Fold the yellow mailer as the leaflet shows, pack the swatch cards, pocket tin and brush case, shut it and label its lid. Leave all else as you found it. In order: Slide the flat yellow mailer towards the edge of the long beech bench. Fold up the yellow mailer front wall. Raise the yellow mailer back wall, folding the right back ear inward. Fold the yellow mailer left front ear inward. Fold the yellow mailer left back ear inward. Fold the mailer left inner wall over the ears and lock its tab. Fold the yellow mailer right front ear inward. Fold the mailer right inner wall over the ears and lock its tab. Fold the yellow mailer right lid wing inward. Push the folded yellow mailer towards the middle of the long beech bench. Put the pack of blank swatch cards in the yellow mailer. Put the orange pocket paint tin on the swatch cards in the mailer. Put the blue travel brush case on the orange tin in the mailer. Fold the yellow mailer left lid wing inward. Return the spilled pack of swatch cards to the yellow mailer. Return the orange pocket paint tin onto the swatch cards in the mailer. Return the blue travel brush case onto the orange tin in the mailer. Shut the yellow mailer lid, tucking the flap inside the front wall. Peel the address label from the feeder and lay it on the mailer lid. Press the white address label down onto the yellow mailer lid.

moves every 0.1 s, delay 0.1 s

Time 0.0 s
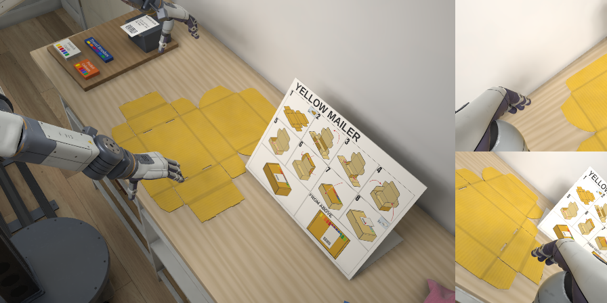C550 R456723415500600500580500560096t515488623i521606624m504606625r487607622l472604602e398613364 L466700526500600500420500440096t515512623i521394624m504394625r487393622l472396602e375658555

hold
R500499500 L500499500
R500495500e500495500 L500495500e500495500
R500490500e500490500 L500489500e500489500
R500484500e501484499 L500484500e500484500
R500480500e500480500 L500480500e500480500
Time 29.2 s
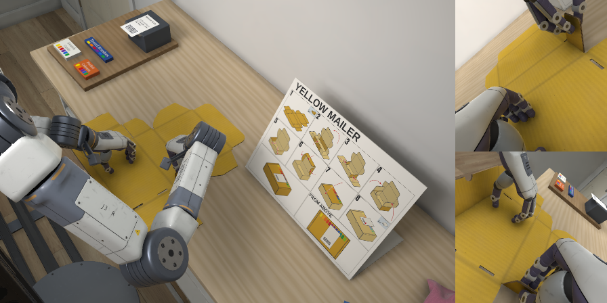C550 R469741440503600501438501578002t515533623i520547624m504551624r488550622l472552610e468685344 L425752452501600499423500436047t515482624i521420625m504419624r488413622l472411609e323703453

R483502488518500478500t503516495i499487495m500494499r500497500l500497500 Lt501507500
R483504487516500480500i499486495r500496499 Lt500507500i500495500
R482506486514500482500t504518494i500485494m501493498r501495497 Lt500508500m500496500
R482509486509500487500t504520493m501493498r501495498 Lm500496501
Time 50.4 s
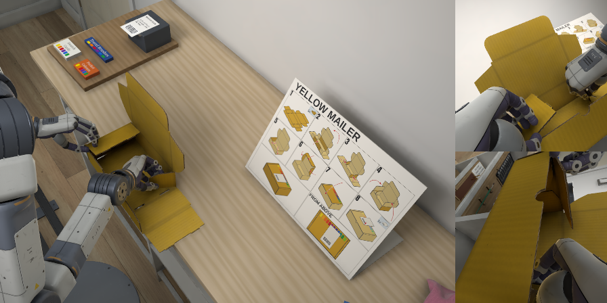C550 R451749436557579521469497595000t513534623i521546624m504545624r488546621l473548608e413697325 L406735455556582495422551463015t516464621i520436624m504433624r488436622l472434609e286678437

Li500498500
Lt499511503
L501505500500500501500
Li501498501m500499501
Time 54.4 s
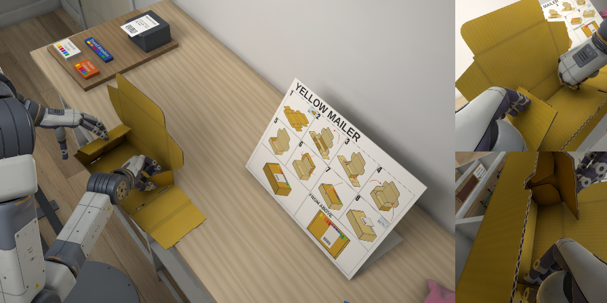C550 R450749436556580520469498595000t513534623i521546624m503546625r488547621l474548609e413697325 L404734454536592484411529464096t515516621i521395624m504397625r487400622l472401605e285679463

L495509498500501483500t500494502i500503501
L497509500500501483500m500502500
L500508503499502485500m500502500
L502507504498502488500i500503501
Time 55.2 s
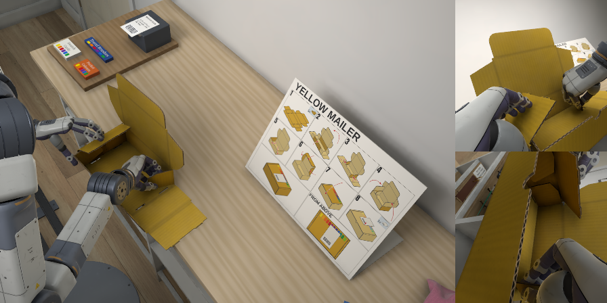C550 R450749436556580520469498595000t513534623i521546624m504546625r488547621l473548609e413697325 L404738455567571478427558464092t515507625i521400626m504400625r487399622l472401605e285679447

hold
Li499500500m500499501
Lt501498500i500499500m500500501r500504500l500503502
Lt502488500r500516501l497506503
Lt503484500i500504500m500511499r500517501
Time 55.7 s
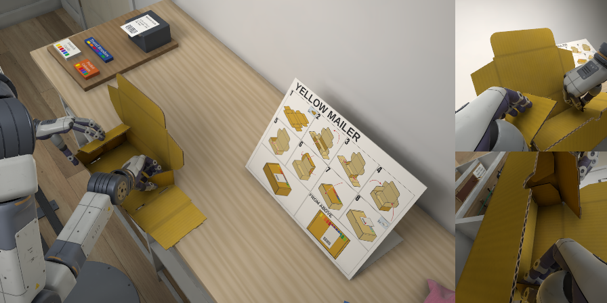C550 R450749436556580520469498595000t513534623i521546624m505546625r488547621l473548609e413697325 L404738455567571478427558463092t515506625i521400626m504399626r487400622l472401605e285679447

Lt503480499i500513502m500515500r500515500l499505502
Lt504474497i500514502r500515499l500502501
Rt505537481m501486491r500495497l500499500 Lt504470494i500512501r500517498
Lt503469492i500506500r500517498l500501500
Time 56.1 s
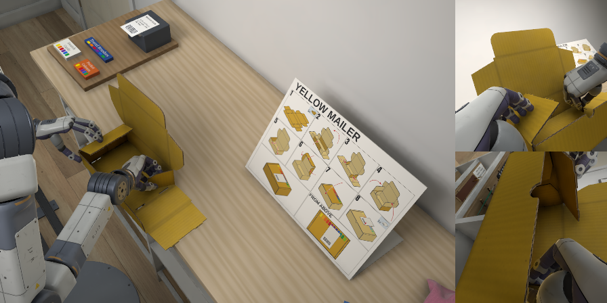C550 R450749436556580520469498595000t513534623i521546624m505546625r488547621l473548609e413697325 L404738455567571478427558463065t519489624i521410627m504409626r487416622l470408608e285679447

Lt501474493i500503499r500517497l500501500
Lt499483498i500502499m500503500r501517497
L501502501
hold
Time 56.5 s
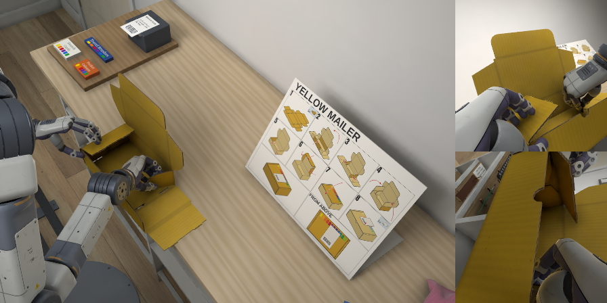C550 R450750435556580520469498595000t513534623i521546624m504546624r487546621l473548609e413697325 L404738455567571478427558464044t522473622i521416626m504412626r487419622l470409608e285679447

hold
L502501499503497504500t493505501i500501499m500504499r499500500l503507501
L503499498507494507500i500503499m500505499l503508501
L504499498510497509500t493505501i500504500l502507501
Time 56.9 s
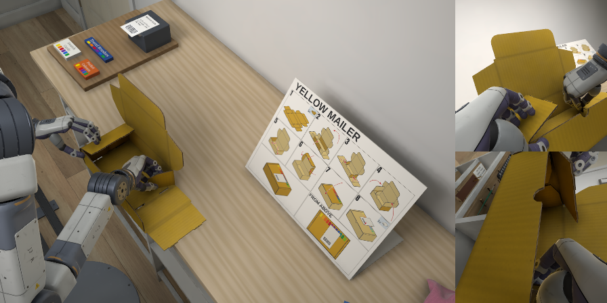C550 R450750436556580520469498595000t513534623i521546624m504546624r487546621l473548609e413697325 L404737455567572480427558464044t522474623i521417626m504413626r488421622l470410609e284678446

L504500498511501510500t496504500i500504500m500505500r500499500l500505500
L505501498512502512500m500505500l500503500
Rr502494498l501500500 L506502498512501515500t498506500m500505500
L507503497513498517500t498506500i500502500e507509511
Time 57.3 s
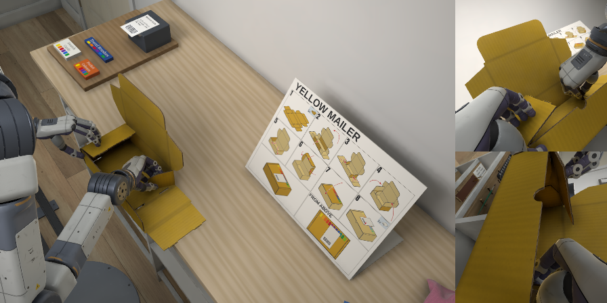C550 R450750436556580520469498595000t513534623i521546624m504546624r487546621l473548609e413697325 L405737455556582493420552471046t516480624i521421626m504418625r487421622l472419609e284678444

L507504497513496518500t498506500i500501500m500504501e512513503
L507505497512495519500m500503501e516516495
L506506498511495520500t500501500e520518493
L505508498510495520500t500499500
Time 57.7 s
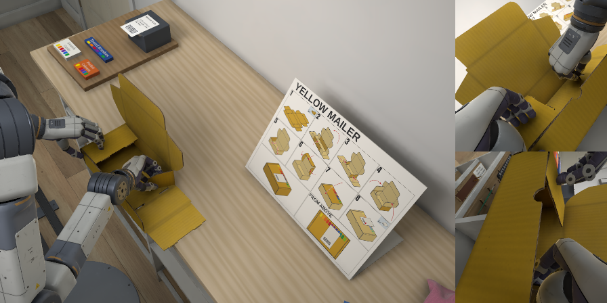C550 R450750435556580520469498595000t513534623i521546624m504546624r488546621l474548609e413697325 L407738454535593511410537475049t515486624i521422625m504423624r487421622l473419609e288682445

L504508499508495517500m500499502
L502507499504497511500t500498500
Lm501498502r500501500
Lm501497502
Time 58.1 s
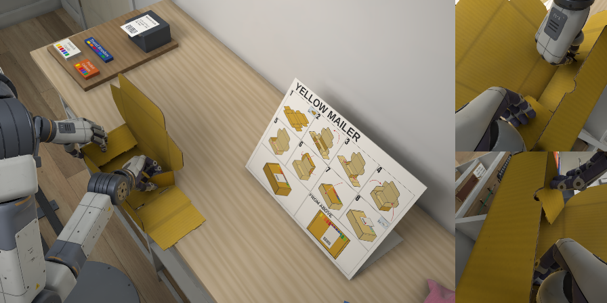C550 R450750435556580520469498595000t513534623i521546624m504546624r488546622l474548609e413697325 L408739454514596524406520473048t515486624i521422625m504424625r487420622l473419609e296688439

hold
hold
hold
L494505504498519499500m499498500r501502500e486495538
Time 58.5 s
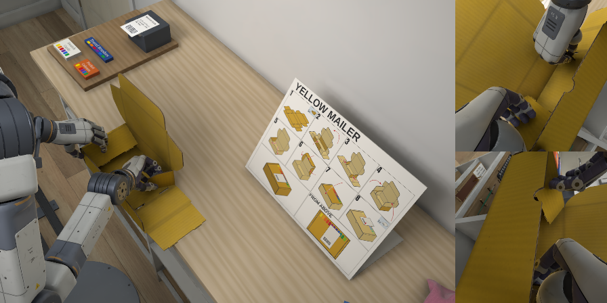C550 R450750436556580520469498595000t513534623i521546624m504546624r488546621l474548609e413697325 L408739454513596524406519473048t515485624i521422625m505422626r487420622l473419609e296688439

L489504507497537498500e479488581
Rr502493496 L492503513495539499500e492487606
L502502516494530503500r500501500
L511502515493522507500m500502499
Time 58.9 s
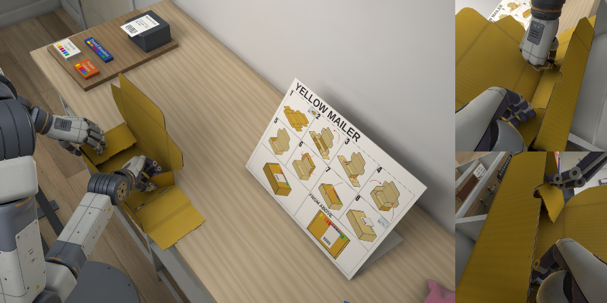C550 R450750435556580520469498595000t513534623i521546624m504546624r488546621l474548609e413697325 L405740455522596515403521509050t516485624i521422625m504419626r488422622l473419609e291684464

Rm501487492r501495497l499500500 L515503512494518509500m500503499r499499500
L517503510495516509500
L517503509496516508500t499498500i500501500m500501500r500502500l500502500
Rt505537482r500497498 L513503506497525506500t500490500i500504500m500501500r500505500l500505500
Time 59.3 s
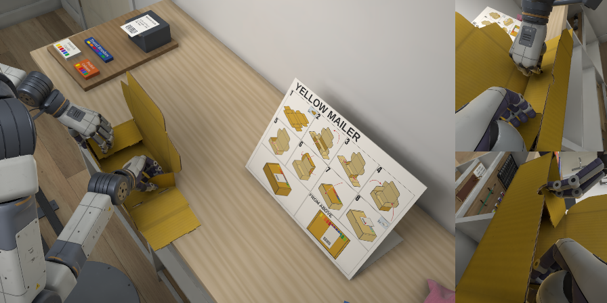C550 R451750435556580520469498595000t514534623i521546624m504545624r489545621l473548609e413697325 L409741460514599502407512534053t515489624i521422625m504421625r487421622l473419609e304682495

L509504502498536505500t501481499i500507499m500503500l500505500
L507503501498537504500t501471496i500511498m501505499r500504500
L506502500498524502500t501470495i500510498m501505499
L503500499t499484496i500503499r500496500l500495500
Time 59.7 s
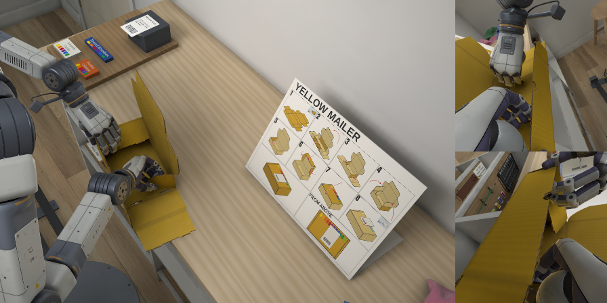C550 R451750436556580520469498595000t514534623i521547625m505545624r489544620l473548609e413697325 L413742461505600497428506570039t517480624i521429625m504424625r487425622l472424609e322676514

Lt496495499i500499500m500500501
Lt495502501i501497501m500498501
Lt500502500i500501500m500501500r500501500l500501500
Lt498517501i500501500m500501499r500501500l500501500
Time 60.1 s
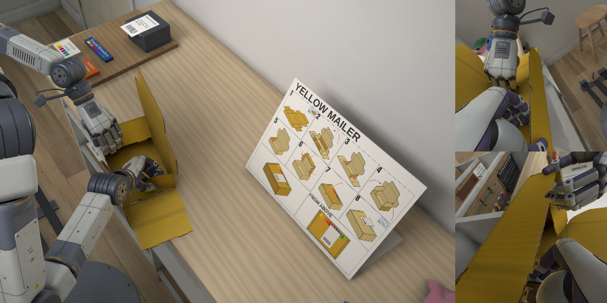C550 R450750435556580520469498595000t514534624i521547625m505545624r489544620l473548609e413697325 L413742461505600495434507574031t521473623i520429624m504426625r487422622l472420609e325675516

Lt496522503
Lt494525502i500499500
Lt494522499
Lt494524495
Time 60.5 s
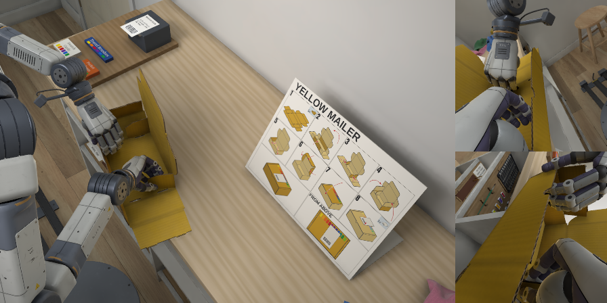C550 R450750435556580520469498595000t514534624i521547625m505545624r489544620l473548609e413697325 L413742461505600495434507575051t519494626i520430624m505427624r487423622l472421609e325675516

Lt496523492
Rt503537481r500499499 Lt498518493
Lt500505498
Lt501493503
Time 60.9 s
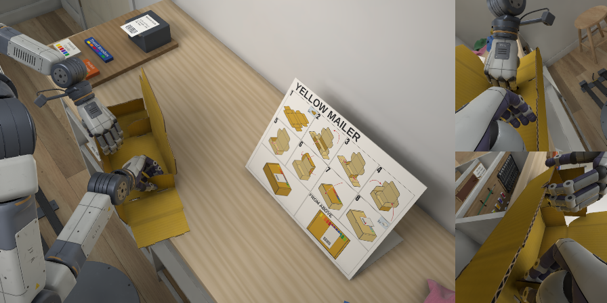C550 R450750435556580520469498595000t514534623i521547625m505545624r488544620l473548609e413697325 L413742461505600495434507575079t514521619i520429624m505427624r487423622l472421609e325675516

Lt501490505
Lt500492504
Lt500486505
Lt500480506
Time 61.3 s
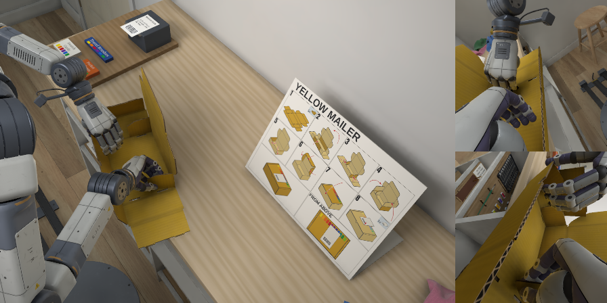C550 R450750435556580520469498595000t514534623i521547625m505545624r488544620l473548609e413697325 L413742461505600495434507575076t514518621i520429624m505427624r487423622l472421609e325675516

Lt500478506
Lt500474506
hold
Ri496476486r500500501 Lt500485503
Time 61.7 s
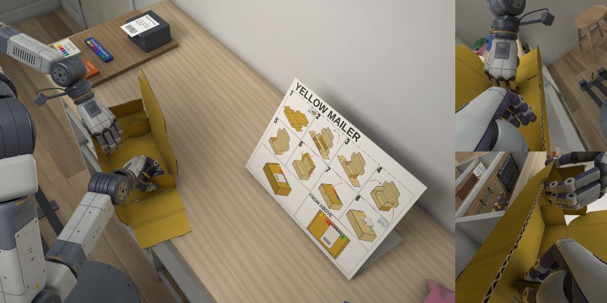C550 R451750435556580520469498595000t514534623i521547625m505545624r488544619l473548609e413697325 L413742461504600495434506575064t514506625i520429624m505427624r487423622l472421609e325675516

Lt499502499
Lt498520495
Ri496477487r501497499 Lt498522494
Lt499519494
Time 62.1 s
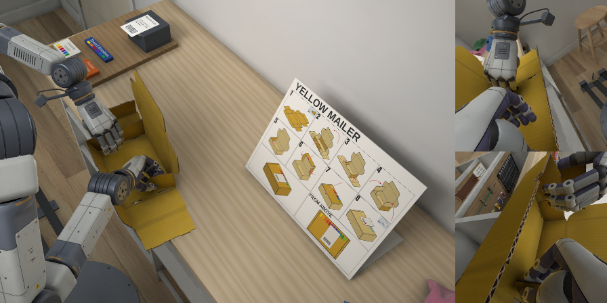C550 R451750435556580520469498595000t514534623i521547624m505545625r488545621l473548609e413697325 L413742461505600495434507575057t513500626i520429624m505427624r487423622l472421609e325675516

Lt501507498
Lt501500500
Lt501497501
hold
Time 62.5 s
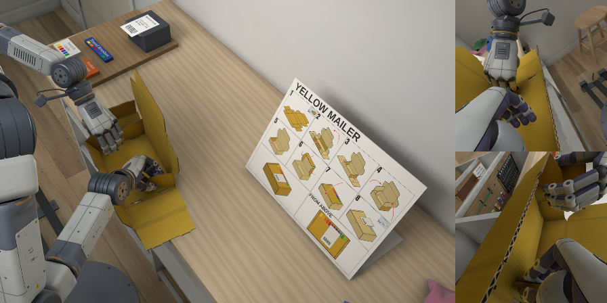C550 R451750435556580520469498595000t514534623i521547625m505545625r489544621l473548609e413697325 L413742461505600495434507575073t513516621i520429624m505427624r487423622l472421609e325675516

L498487500t502489503i501474501m499477502r500482500l500485498
L496464500
L493449506499497501500m500481501r500483500
L491450514497492502500m500493499l500494498
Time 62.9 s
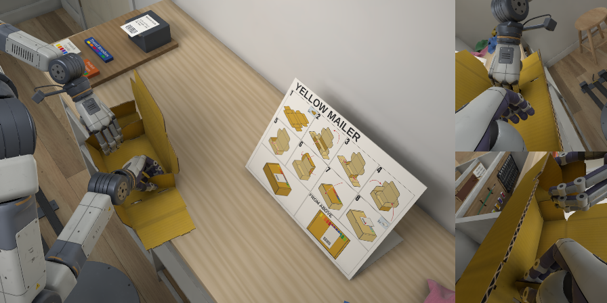C550 R451750436556580520469498595000t514534623i521547625m505545624r489544621l473548609e413697325 L413736461505600495434507575083t514507624i520410626m504410626r487410622l472408608e324673518

L489464521493485502500
L487481523490479503500
L486494523489476504500
L486499523488474504500
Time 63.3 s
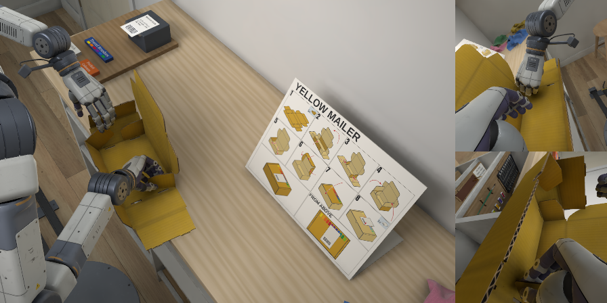C550 R451750436556580520469498595000t514534623i521547625m505545624r489544621l473548609e413697325 L408720467504599487421511560086t515504625i521403625m504403625r487403622l472404607e315661522

L486500523488474504500
L486500523489474504500
L486501522489475503500
L486503521488475501500
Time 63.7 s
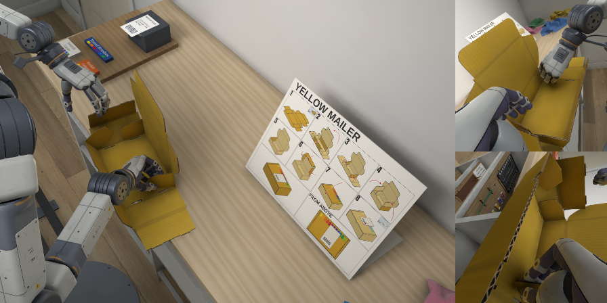C550 R450750435556580520469498595000t514534623i521547625m505545625r489544621l473548609e413697325 L402720476506596473404513526086t515504625i521403625m504403625r487403622l472404607e304649522

L488507520487475499500
L491511517486476496500
L493516514486478492500
L494521510486480488500
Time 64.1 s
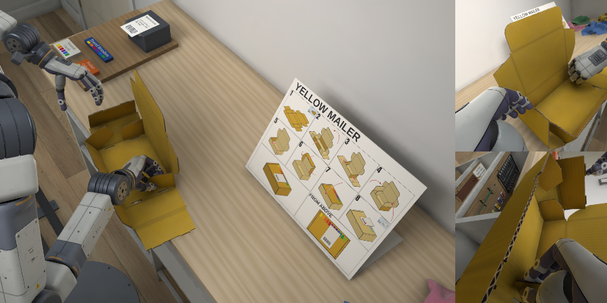C550 R450750436556580520469498595000t514534623i521547625m505545625r489544621l473548609e413697325 L398722484519590460402516488086t515504625i521403625m504403625r487403622l472404607e298641520

L496526505487482485500
L501530496489485484500
L507527485495489483500
L513518475503492484500
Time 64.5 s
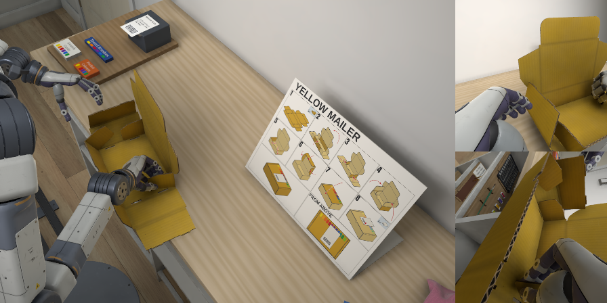C550 R450750436556580520469498595000t514534623i521547625m505545625r489544621l473548609e413697325 L398731485546575453413529461086t515504625i521403625m504403625r487403622l472404607e291653510

L515508471510493488500
L516503470516493491500
L514503472519492492500
L512505472522492492500i501500500
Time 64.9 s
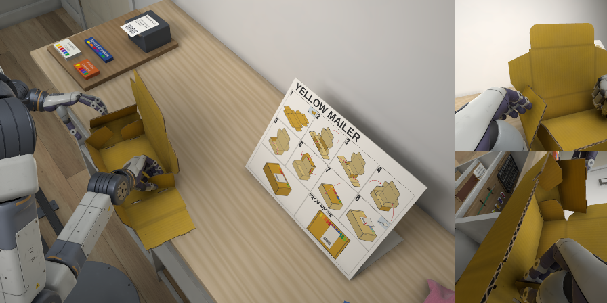C550 R450750435556580520469498595000t514534623i521547625m505545625r489544621l473548609e413697325 L404736475564569466425549457086t515504625i521403625m504403625r487403622l472404607e287671489

L509506477519493493500
L506504487510496496500i501501500
L502502496503499498500
hold
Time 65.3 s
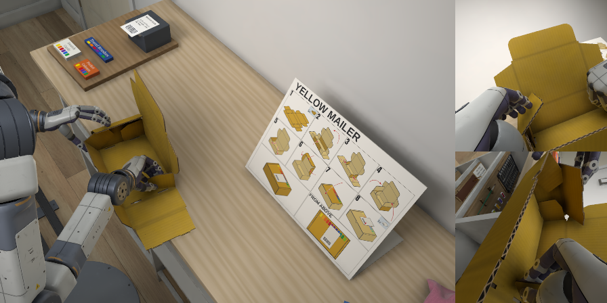C550 R450750435556580520469498595000t514534623i521547624m505545625r489545621l473548609e413697325 L408738467573568490434566464086t515504625i521402625m504403625r487403622l472404607e287680466

L500500501
hold
hold
Lt502488499
